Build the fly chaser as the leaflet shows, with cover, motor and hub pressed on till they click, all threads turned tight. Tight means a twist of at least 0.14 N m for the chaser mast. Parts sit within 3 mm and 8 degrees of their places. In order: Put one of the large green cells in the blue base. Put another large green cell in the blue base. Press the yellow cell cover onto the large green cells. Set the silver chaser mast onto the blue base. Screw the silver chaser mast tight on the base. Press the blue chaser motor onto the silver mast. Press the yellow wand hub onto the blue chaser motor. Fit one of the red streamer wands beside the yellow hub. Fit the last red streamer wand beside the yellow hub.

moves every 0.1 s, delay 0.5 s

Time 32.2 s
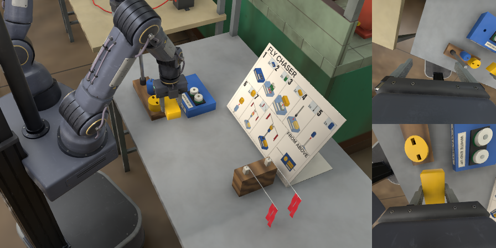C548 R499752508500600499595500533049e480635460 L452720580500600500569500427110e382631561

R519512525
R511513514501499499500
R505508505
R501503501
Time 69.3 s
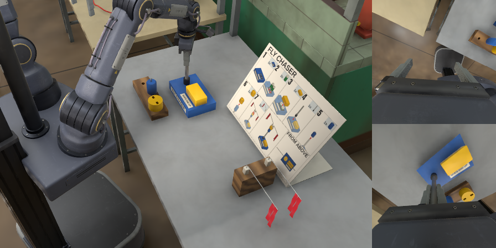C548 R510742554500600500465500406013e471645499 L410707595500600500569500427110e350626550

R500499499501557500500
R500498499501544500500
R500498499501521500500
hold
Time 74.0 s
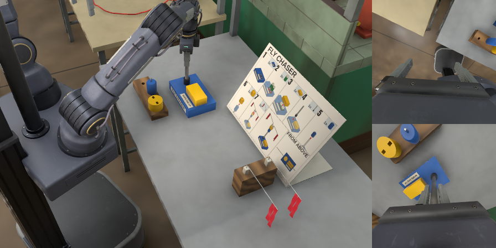C548 R511742554500600500491500600022e494654483 L410707595500600500569500427110e350626550

hold
hold
hold
R499499499500500500500
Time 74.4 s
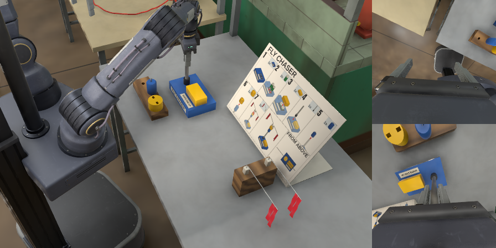C548 R511742554500600501481499598022e494654483 L410707595500600500569500427110e350626550

R499499499500504500500
R499500499500511500500
R499500499500525500500
R499500499500542500500
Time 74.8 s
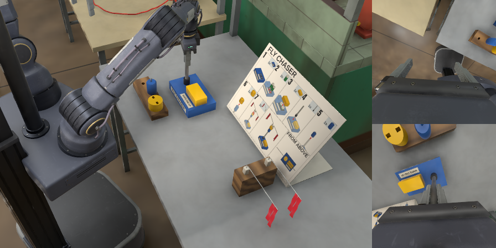C548 R511742554500600500482500598013e494654483 L410707595500600500569500427110e350626550

R499500499500552500500
R499500499500555500500
R499500499500556500500
R500500499500556500500
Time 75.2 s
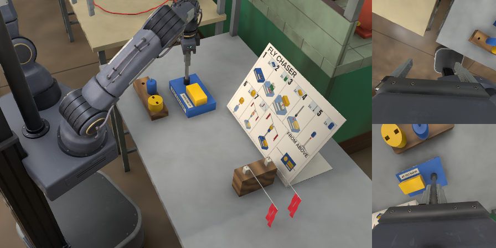C548 R511742554500600500494500600013e493653484 L410707595500600500569500427110e350626550

R500500500500556500500e492497506
R500500500500556500500
R500500500500556500500
R500500500500556500500
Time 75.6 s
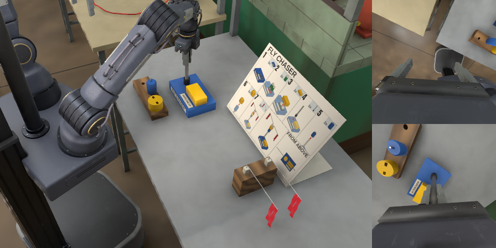C548 R511742554500600500564500577013e488650486 L410707595500600500569500427110e350626550

R500500500500555500500
R500499500500556500500
R501499500500556500500
R501499500500556500500
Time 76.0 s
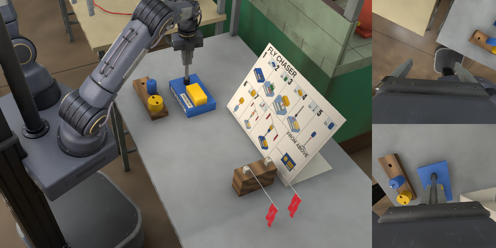C548 R511742554500600500600500504013e484648489 L410707595500600500569500427110e350626550

R501499500501555500500
R501499500501556500500
R501499499500557500500
R501499499500555500500
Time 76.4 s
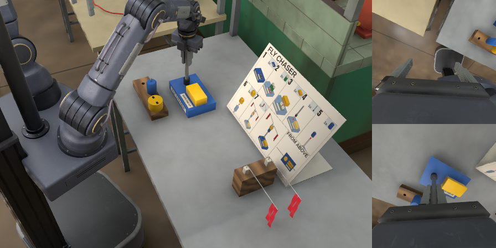C548 R510742554500600500570500429013e478646493 L410707595500600500569500427110e350626550

R501499499500556500500
R501499499500556500500
R501498499501555500500
R501498499500555500500
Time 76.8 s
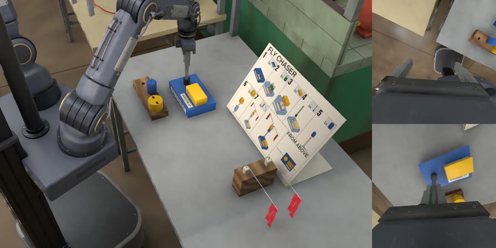C548 R510742554500600500495500400013e473645497 L410707595500600500569500427110e350626550

R501498499500556500500
R501498499501557500500
R500498499501543500500
R500498499500521500500
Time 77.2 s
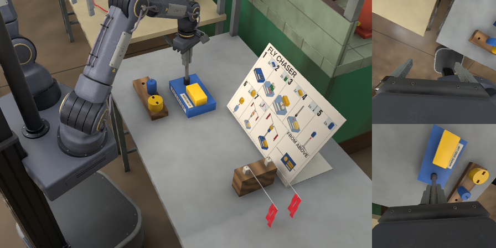C548 R510742554500600500423500437013e467645502 L410707595500600500569500427110e350626550

hold
hold
R500498499500501500527
hold
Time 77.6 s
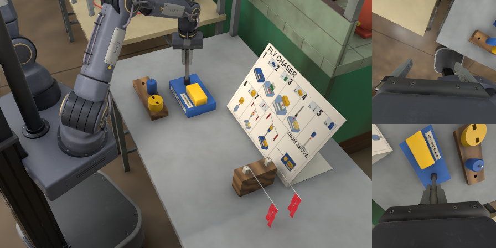C548 R511742554500600501401500512014e461646506 L410707595500600500569500427110e350626550

hold
hold
hold
hold
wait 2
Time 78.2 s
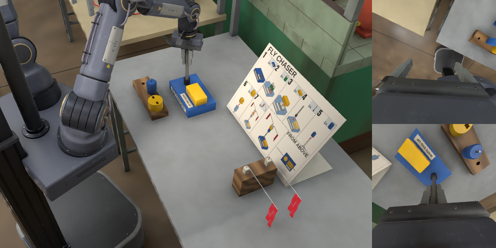C548 R511742554500600500403500523013e460646506 L410707595500600500569500427110e350626549

hold
hold
hold
hold
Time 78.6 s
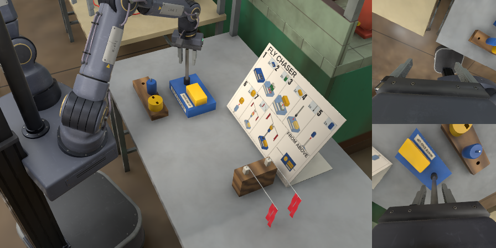C548 R511742554500600500403500523040e460646506 L410707595500600500569500427110e350626550

R499501499
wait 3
R500487498
R499475498500499500500
R496467498500496500500
R493464497500492500524
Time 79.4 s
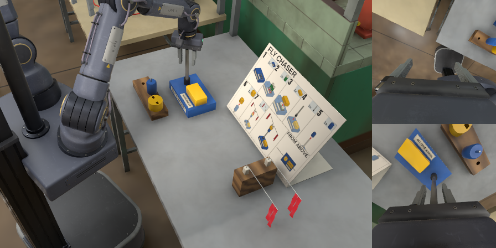C548 R511742554500600500403500523040e460646507 L410707595500600500569500427110e350626550

R486464494500484500500
R478470492500476500500
R471479490500469500500
R467489489499464500500
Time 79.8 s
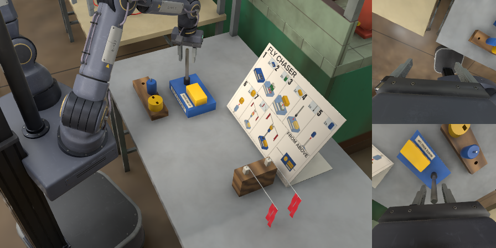C548 R510735554500600500402500522040e459643504 L410707595500600500569500427110e350626550

R465497488499461500500
R466505488500462500500
R466515488500462500500
R467523488500464500500
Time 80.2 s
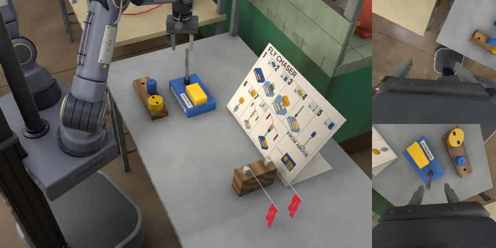C548 R503722552500600501400500494064e455635494 L410707595500600500569500427110e350626550

R473532490500470500500
R479538493500477500500
R487543495500485500500
R492542497500491500500
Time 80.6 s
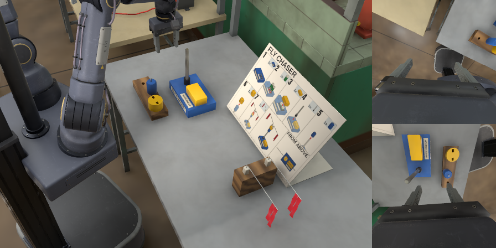C548 R488722547500600500420500440064e452630485 L410707595500600500569500427110e350626550

R496536497
R498526498
R499513499
R500504499
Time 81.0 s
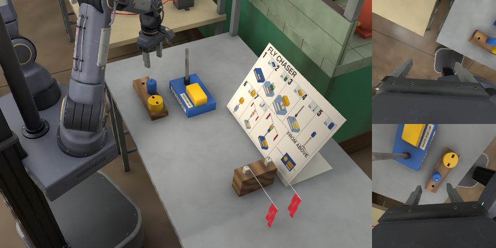C548 R477737544501600500451500413064e453631488 L410707595500600500569500427110e350626550

hold
hold
hold
hold
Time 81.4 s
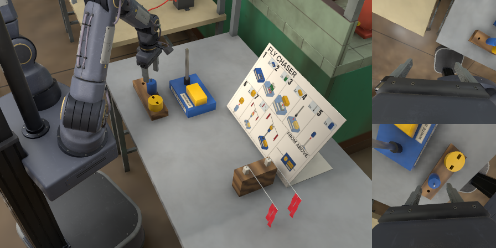C548 R476751544500600500456500410064e454635494 L410707595500600500569500427110e350626550

R500498499500499500500
hold
hold
hold
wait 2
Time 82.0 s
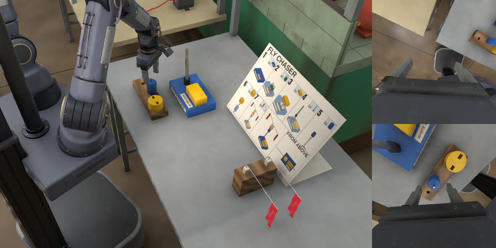C548 R476751544500600500456500410064e454635494 L410707595500600500569500427110e350626550

hold
R499510499
R499521499
R499525499
R500521499501500501500
R499513499
hold
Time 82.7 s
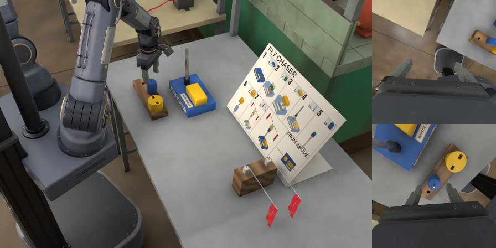C548 R476752544500600500456500410064e455636495 L410707595500600500569500427110e350626550

hold
R500499499500500500460
R500499499500500500460
R500499499500500500460
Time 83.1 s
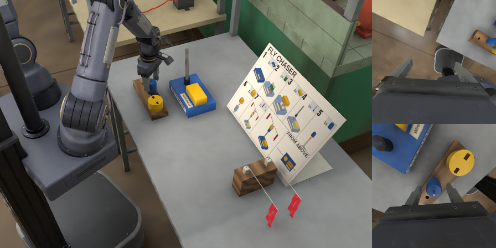C548 R476762544499600500456500410064e457640500 L410707595500600500569500427110e350626550

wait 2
R500500499500500500460
R500500499500500500490
R500500499500500500490
R500500499500500500490
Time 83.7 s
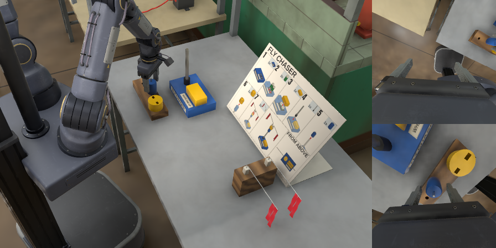C548 R476761544499600500456500410056e457640501 L410707595500600500569500427110e350626550

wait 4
R501489499
R502478500
R504470501
R507468501500499500500
R511466502500498500500
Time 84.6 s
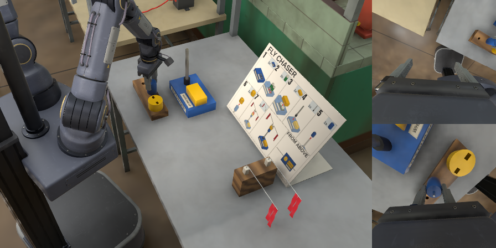C548 R476761544499600500456500410039e457640501 L410707595500600500569500427110e350626550

R515466503500498499500
R520464505500497500500
R524461506500496500500
R527461507500496500500
